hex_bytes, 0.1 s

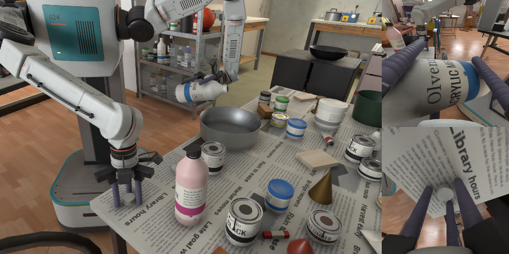R -152 515 503, 0 100 0, 94 0 -33, 52. L 26 339 937, -70 10 -71, -70 -25 67, 107. Camera 1157, 2 48 88, 100 -5 0

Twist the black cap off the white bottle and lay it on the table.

7F67FC7C18008008008D18058027F580080080027C
